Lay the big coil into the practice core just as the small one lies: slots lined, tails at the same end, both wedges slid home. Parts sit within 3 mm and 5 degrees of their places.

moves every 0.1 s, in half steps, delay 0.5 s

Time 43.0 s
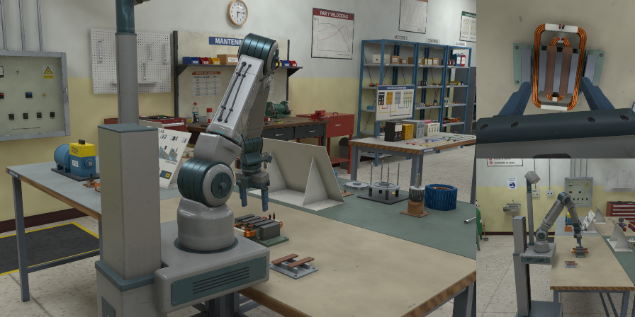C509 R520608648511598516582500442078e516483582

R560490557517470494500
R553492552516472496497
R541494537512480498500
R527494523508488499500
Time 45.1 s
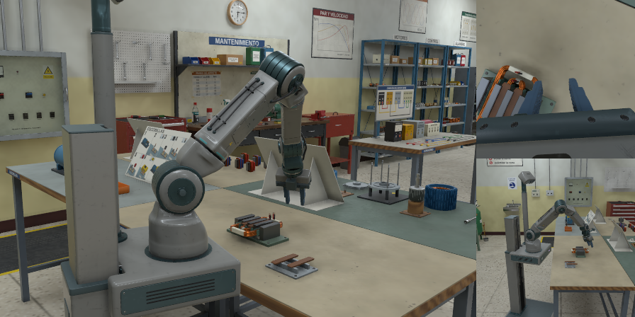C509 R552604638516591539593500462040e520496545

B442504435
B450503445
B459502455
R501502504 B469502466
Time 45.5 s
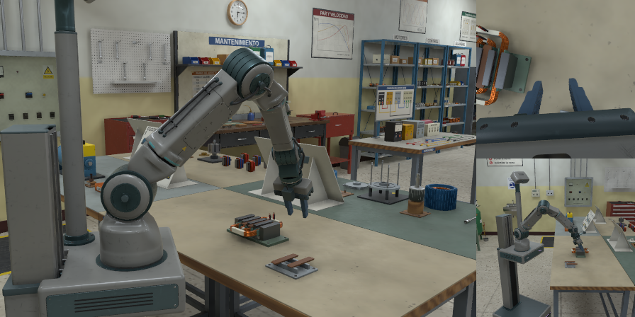C509 R547604602524591535582500442040e496496518

B480501478
B491501491
R501500504
hold
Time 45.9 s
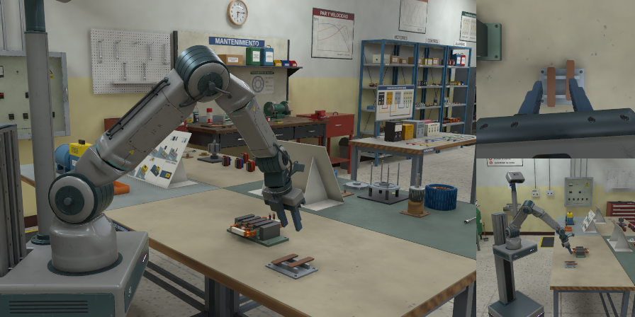C509 R539604574531591530569500428040e475496503

R500500500
hold
hold
hold
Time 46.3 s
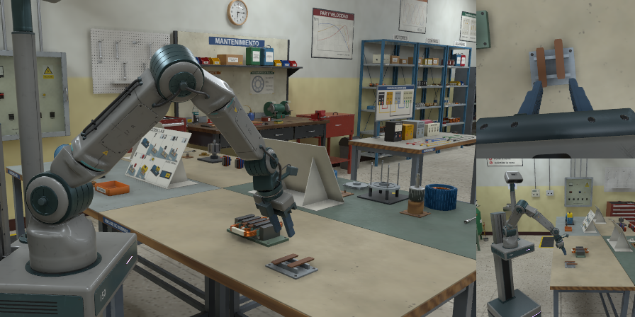C509 R534604567532591528565500424040e469496500

hold
hold
hold
hold
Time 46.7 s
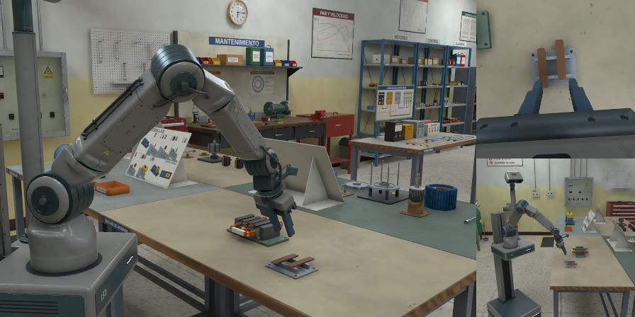C509 R535604567532591528565500424040e469496500

R504508501
R509518505
R515538510
R522552511
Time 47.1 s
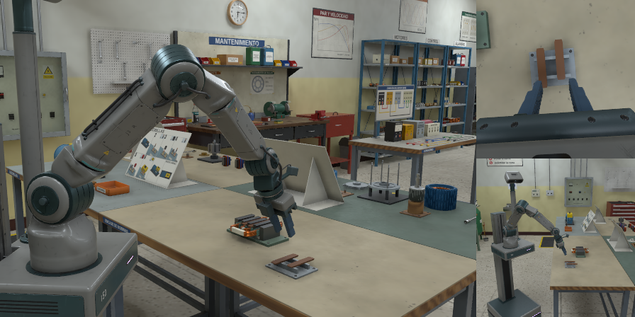C509 R535604567532591528565500424040e469496500

R526560515
R526558515498500500500
R519544510
R511526507500500500500
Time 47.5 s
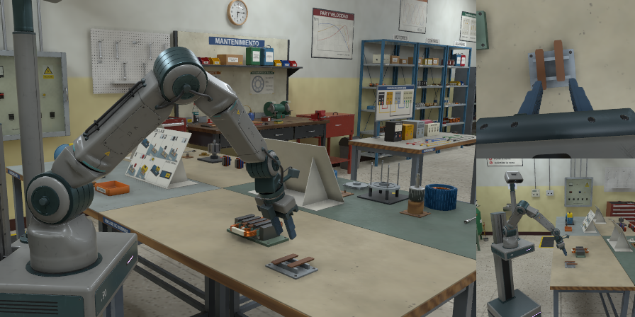C509 R537609568532591528565500424040e472498502

R504512501
R502504500
hold
hold
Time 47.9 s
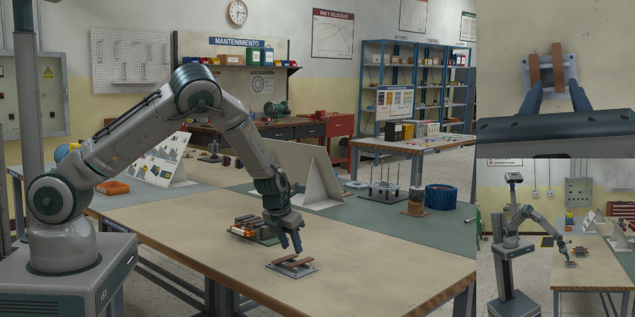C509 R542619571531591527565500424040e479506507

hold
hold
R500506498
R501512496
R501524496
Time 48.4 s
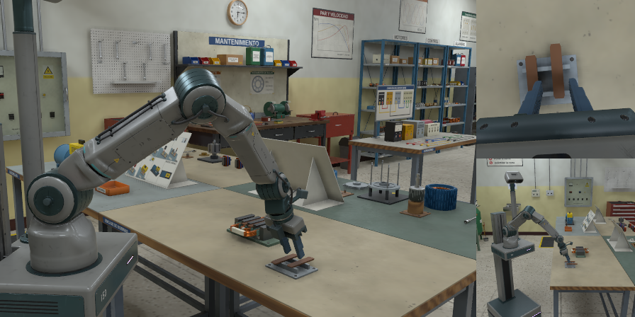C509 R542621571532591527565500424040e480508508

R501530496
R499528496
R500520498
hold
hold
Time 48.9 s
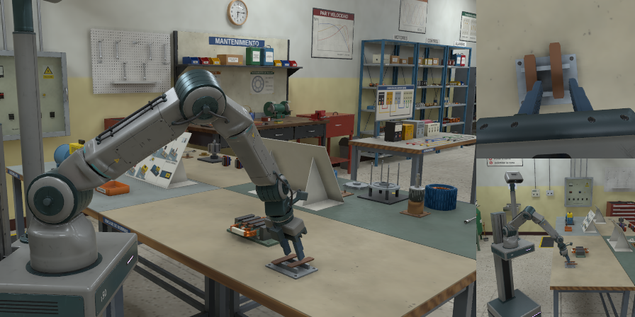C509 R543623570532591527565500424040e480509509

hold
R500500500500500500472
hold
hold
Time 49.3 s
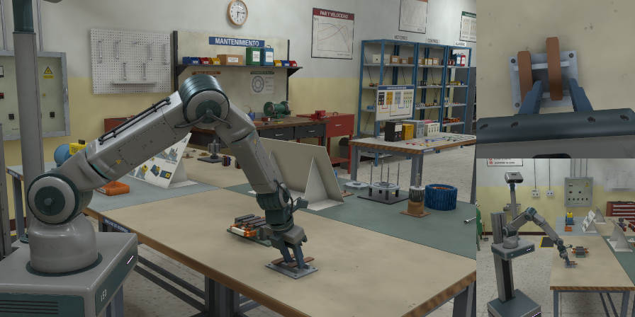C509 R543628570532591527565500424040e482511510

hold
hold
R500500500500500500492
hold
hold
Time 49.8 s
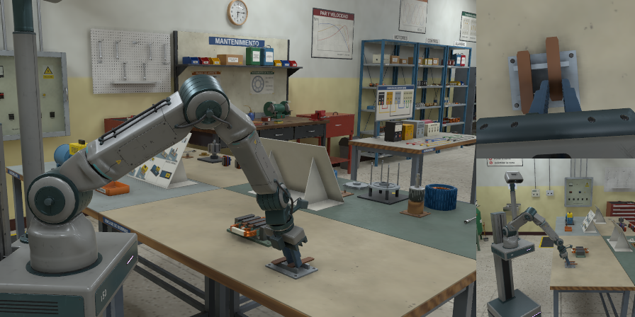C509 R543628570532591527565500424019e482511510

R500490500
R500476500
R498454502
R493440507e481474476
R475432527
R457438546
R442460564
R433484573
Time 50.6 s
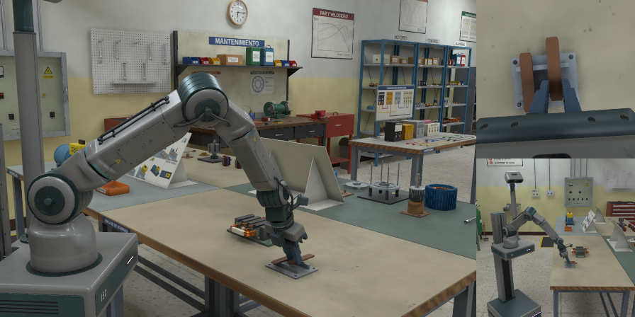C509 R543623570532591527565500424019e480509509

R429498578
R429500578
R429500578
R429500576e470488564
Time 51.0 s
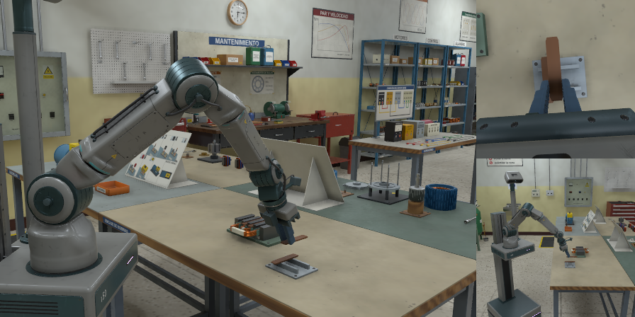C509 R535611579532591527565500424019e474500512

R429498576498498500500e469492560
R431500573
R438506566
R451512555
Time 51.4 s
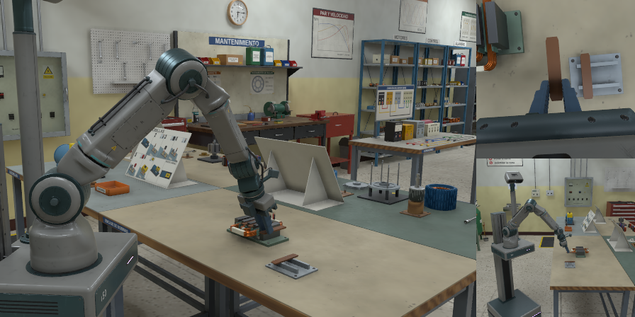C509 R518611597532591528565500424019e466495528

R470516534
R486516516
R495510505
hold
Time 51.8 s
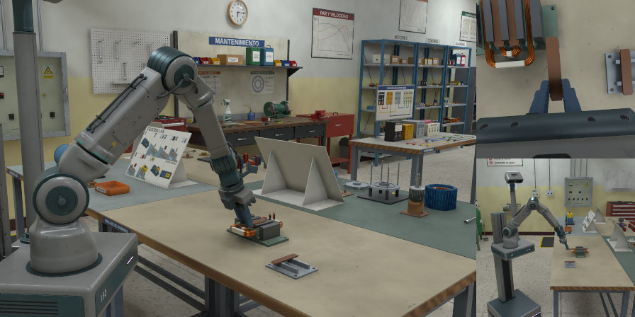C509 R506611611531591527566500425019e460494541

hold
hold
R500510502502500500500
R500522502
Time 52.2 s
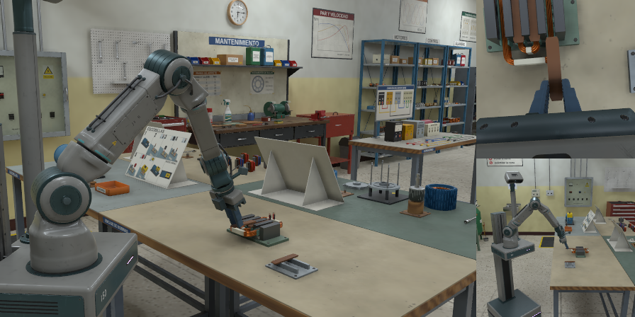C509 R502614615531591527566500425019e458495546

R501532506
R505532507
R509524509
R511510511502500500500
R511502511
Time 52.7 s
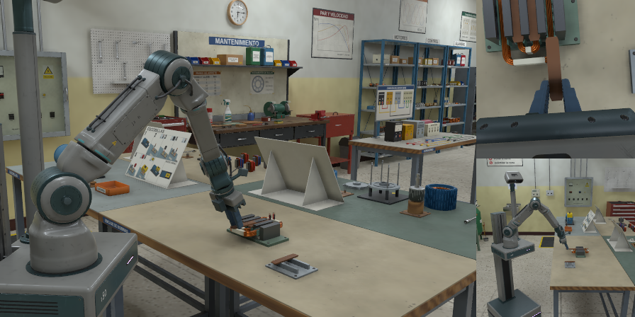C509 R502616616531591528566500425019e458496548

R513498510
R511500509
R511500509
R516500516
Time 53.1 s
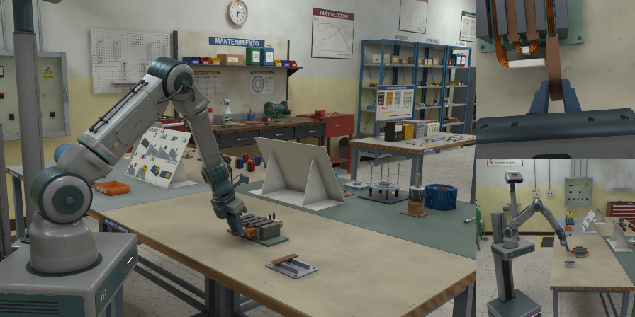C509 R503621618531591529566501425019e459500552

R525500521
R532500526
R532500528
R528498527
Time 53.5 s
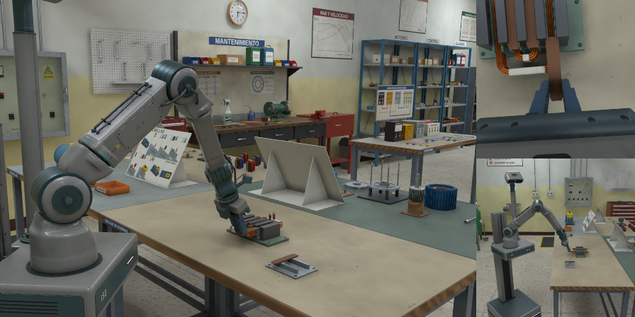C509 R506621620531591529566501425019e461502552

R523500519
R513500510
hold
hold
